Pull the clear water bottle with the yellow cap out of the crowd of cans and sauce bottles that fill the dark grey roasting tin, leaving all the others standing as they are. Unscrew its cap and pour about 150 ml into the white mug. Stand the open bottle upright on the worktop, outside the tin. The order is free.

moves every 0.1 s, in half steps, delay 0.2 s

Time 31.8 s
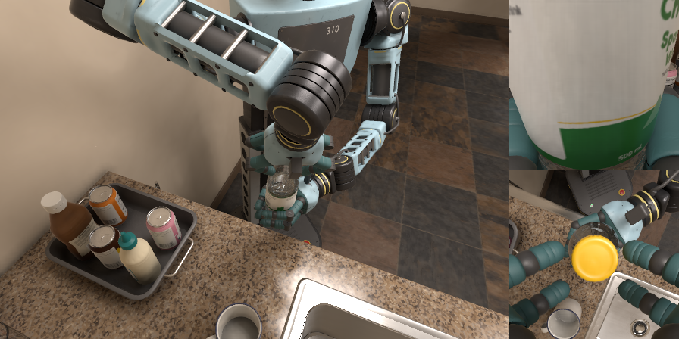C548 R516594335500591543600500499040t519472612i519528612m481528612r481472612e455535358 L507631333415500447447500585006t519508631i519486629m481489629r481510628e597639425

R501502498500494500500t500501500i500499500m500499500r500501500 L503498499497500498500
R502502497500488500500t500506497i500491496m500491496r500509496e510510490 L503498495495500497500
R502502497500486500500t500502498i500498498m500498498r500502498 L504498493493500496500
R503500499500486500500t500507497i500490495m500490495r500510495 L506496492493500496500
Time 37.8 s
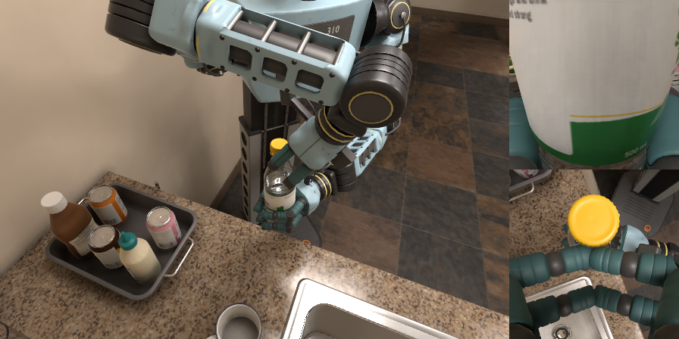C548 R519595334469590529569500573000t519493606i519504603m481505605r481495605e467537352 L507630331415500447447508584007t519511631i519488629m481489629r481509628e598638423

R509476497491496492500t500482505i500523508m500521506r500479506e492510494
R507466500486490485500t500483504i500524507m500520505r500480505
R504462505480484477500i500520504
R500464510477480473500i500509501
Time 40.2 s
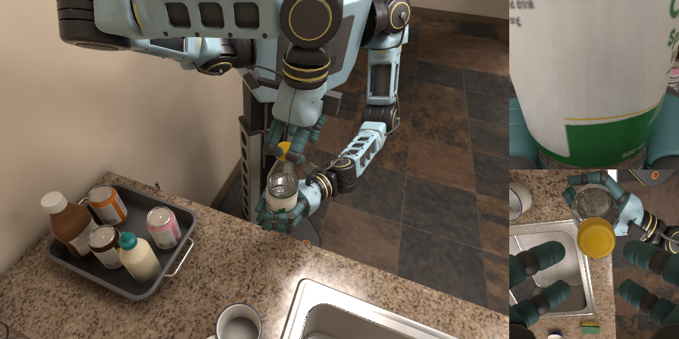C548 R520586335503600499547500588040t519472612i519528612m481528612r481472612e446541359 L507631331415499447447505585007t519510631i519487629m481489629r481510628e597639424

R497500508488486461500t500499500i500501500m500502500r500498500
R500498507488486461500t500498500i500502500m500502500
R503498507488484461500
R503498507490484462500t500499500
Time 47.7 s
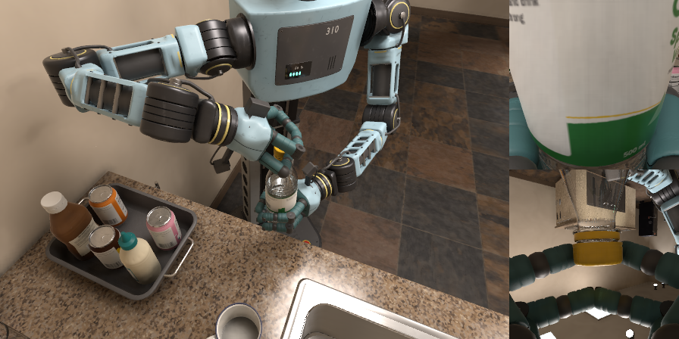C548 R521586339585547524473500596022t519483607i519521611m481505603r481495603e418576376 L507631331416500446447505584007t519510631i519487629m481489629r481510628e598638423

R498496506499480502500
R500496507499478502500
R500496507499478502500
R498496506499478502500i500474470
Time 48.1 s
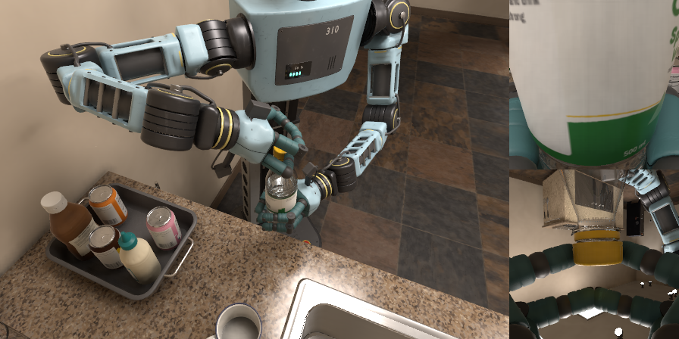C548 R521586339583546532464500593022t519483607i519521611m481505603r481495603e420573373 L507631331416500446446505584007t519510631i519487629m481489629r481510628e598638423

R498498506499478502500
R498498506499482502500
Rt500515492i500477475m500487488r500513488
Rt500513490i500485490m500485487r500515487
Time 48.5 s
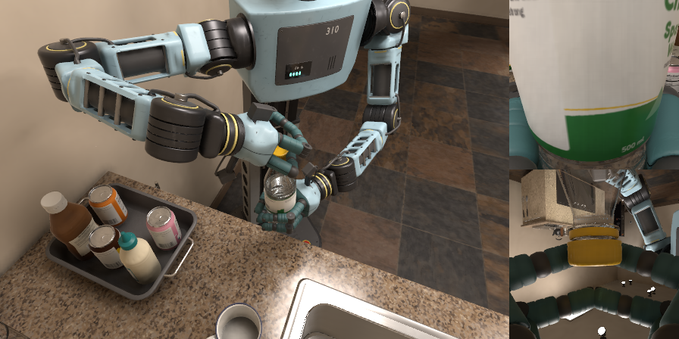C548 R521586340578546542453500588016t519484607i519516608m481505603r481495603e422569370 L507631331416501446446505584007t519510631i519486629m481489628r481510628e598638423

Rt500509494i500493498m500485489r500515489 Li500509497m500503499
Rt500506497i500495501m500488493r500512493
R501496503t500504498i500497500m500490494r500510494
R507490504501504503500t500499500i500502503m500496498r500504498
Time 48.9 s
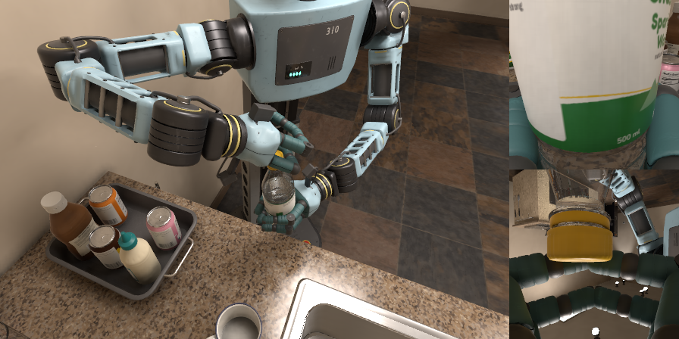C548 R521586341576547544450500587000t519493605i519503601m481505605r481495605e423567369 L507631331415502447447504585010t518510632i519484630m481490628r481510628e598638423

R513484509500510507500t500489503i500514507m500510503r500490503
R510478507499522516500t500483504i500521508m500520504r500480504
R503474502498534525500t500482504i500520506m500520504r500480504
R495476497496544534500t500489502m500514502r500486502
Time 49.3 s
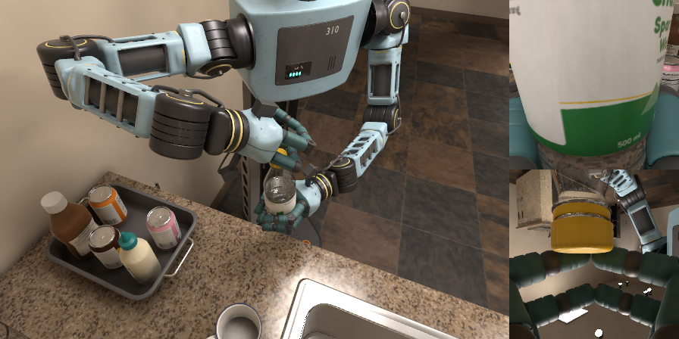C548 R522584341577549542453499588006t519487608i519510607m481509608r481491608e424567369 L507631331415501447447504585009t518510632i519485630m481489628r481510628e598638423

R492484494496550538500
R490492493498554539500t500499500
R490494490499556540500e502488501
R490496490502556540500e506482494
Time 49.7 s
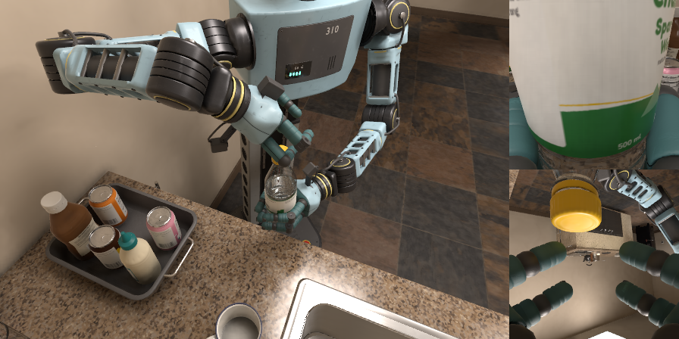C548 R521581339573565521478493597036t519473611i519526611m481526611r481474611e422567371 L507631331415499447447505585009t519510631i519485630m481489628r481510628e597639424

R490498493503556538500
R491500496507558536500
R491500496510560536500
R492500497512560532500
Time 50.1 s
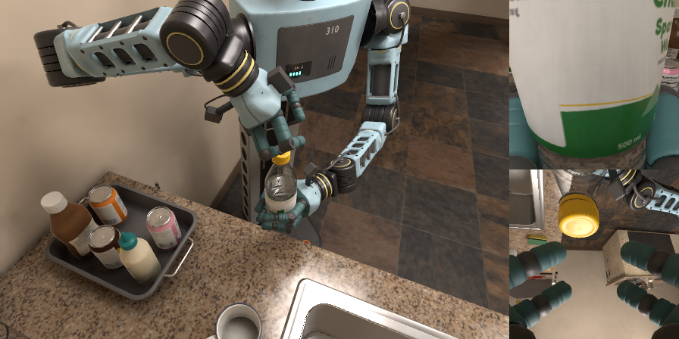C548 R519581337559580499514491599037t519473611i519526611m481526611r481474611e422564371 L507631331415499447447505585009t519510631i519485630m481489628r481510628e597639424

R494502498514560529500
R493504500515560527500
R494504501518562527500
R494504501519562525500
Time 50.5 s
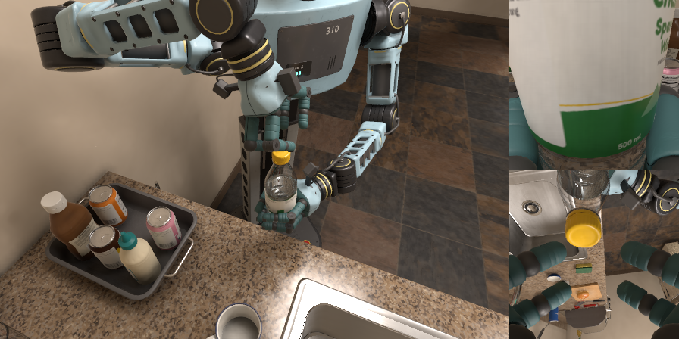C548 R517582335540591487550490586037t519473611i519526611m481526611r481474611e426555369 L507631331415499447447505585009t519510631i519485630m481489628r481510628e597639424

R496504502519562522500
R496504502520562521500e542456488
R497504505520562521500
R498504506521562519500
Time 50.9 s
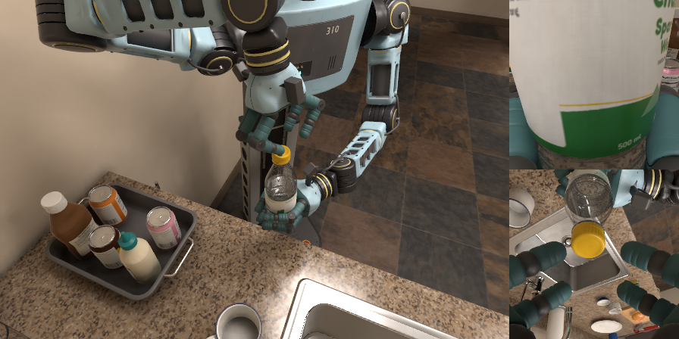C548 R515583335520597487580491560037t519473611i519526611m481526611r481474611e432545368 L507631331415499447447505585009t519510631i519485630m481489628r481510628e597639424

R499504504521562519500
R499504504518556517500e537474489
R499504504515546513500
R499502504509530508500
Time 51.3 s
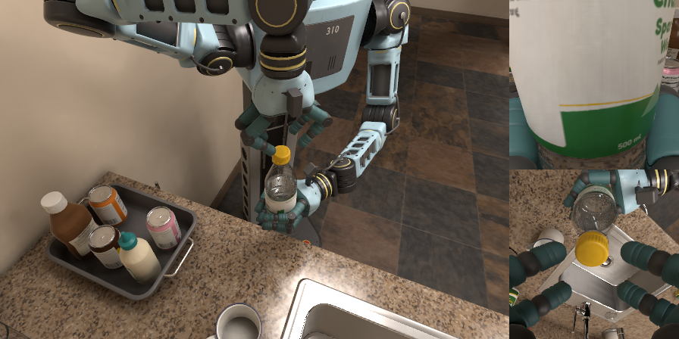C548 R514584335505600495597496524037t519473611i519526611m481526611r481474611e440538366 L507631331415499447447505585009t519510631i519485630m481489628r481510628e597639424

R499500504505514503500
hold
hold
hold
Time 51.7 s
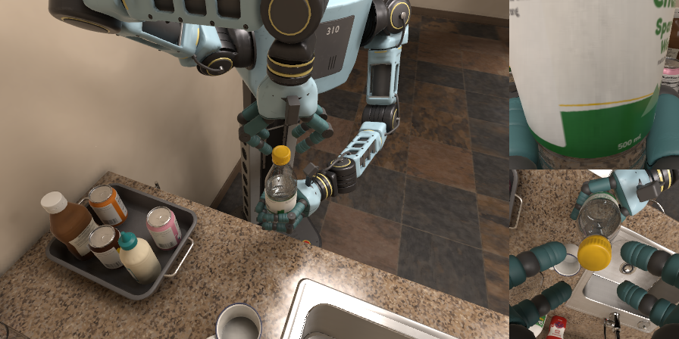C548 R514585335500600500600500507037t519473611i519526611m481526611r481474611e444536365 L507631331415499447447505585009t519510631i519485630m481489628r481510628e597639424

hold
hold
R502500504
hold
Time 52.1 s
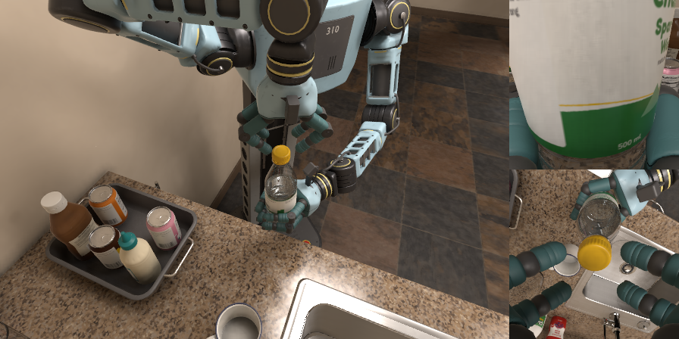C548 R514585335500600500600500507037t519473611i519526611m481526611r481474611e443536365 L507631331415499447447505585009t519510631i519485630m481489628r481510628e597639424

R502500504
hold
hold
R501514503503500495500t500503498i500497498m500497498r500503498
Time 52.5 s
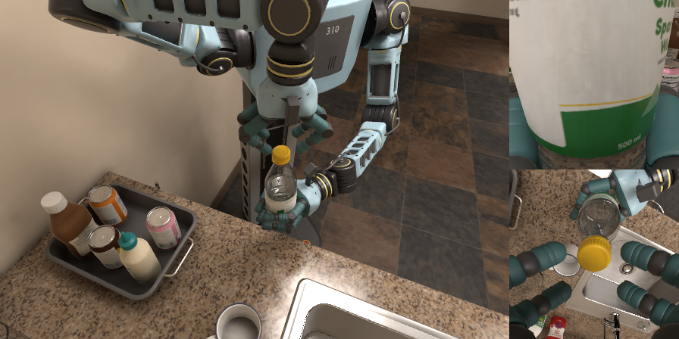C548 R514585335500600500600500508037t519473611i519526611m481526611r481474611e444536365 L507631331415499447447505585009t519510631i519485630m481489628r481510628e597639424

R501530503507500490500
R501542503507500490500t500503499i500497499m500496499r500504499
R502544504t500502500m500498500r500502500
R504530505t500505497i500492496m500492496r500508496
Rt500503500i500497500m500498500r500502500
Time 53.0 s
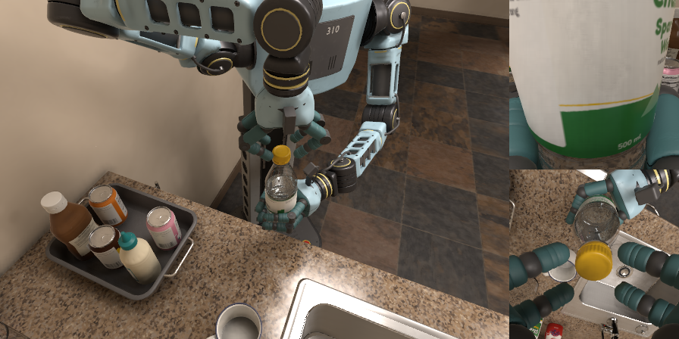C548 R514589335504600503600496507031t519476609i519524609m481524609r481476609e442538364 L507631331415499447447505585009t519510631i519485630m481489628r481510628e597639424

Rt500506497i500491496m500491496r500509496
Rt500500501i500501501m500501501r500499501
hold
Ri500504502m500504502r500496502
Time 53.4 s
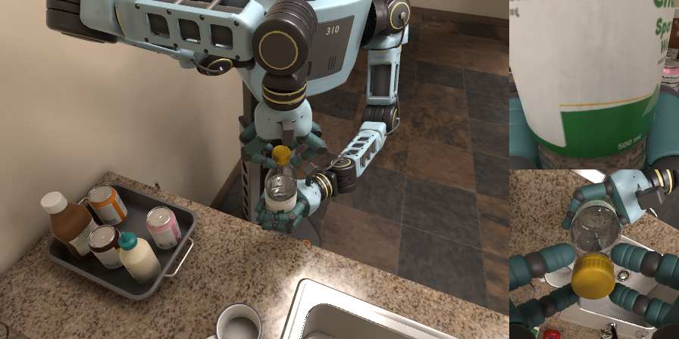C548 R514593336505600504600495507022t519480608i519518608m481519608r481481608e441539364 L507631331415499447447505585009t519510631i519485630m481489628r481510628e597639424

hold
Rt500505500i500496501m500496501r500504501
R499498504t500505500
Rt500505500i500495500m500495500r500505500
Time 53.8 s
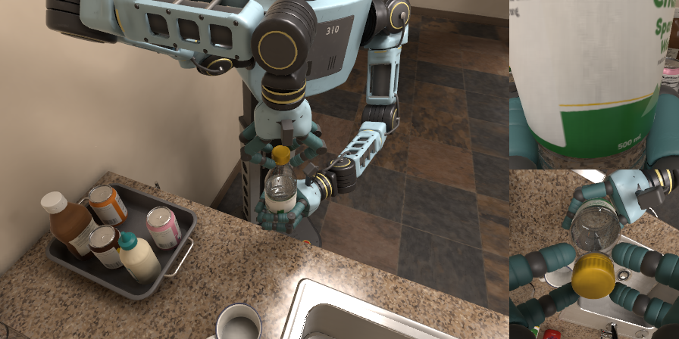C548 R514593335505600504600495507024t519480609i519520609m481520609r481480609e441540364 L507631331415499447447505585009t519510631i519485630m481489628r481510628e597639424

Rt500505500i500495500m500495500r500505500
Rt500505500i500495500m500495500r500505500
Rt500505500i500495500m500495500r500505500
Rt500501500i500495500m500501500r500500499
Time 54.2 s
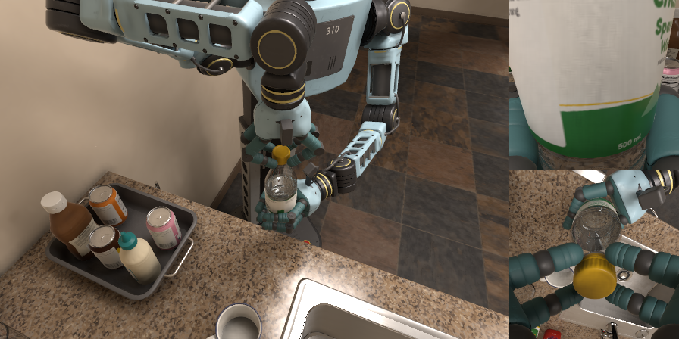C548 R514593336505600504600495507013t519486609i519515609m481515609r481485609e441540364 L507631331415499447447505585009t519510632i519485630m481489628r481510628e597639424

Rt500503498i500496497m500495497r500505497
Rt500508493i500487489m500485488r500514489
Rt500511490i500484485m500481484r500518485
Rm500484486
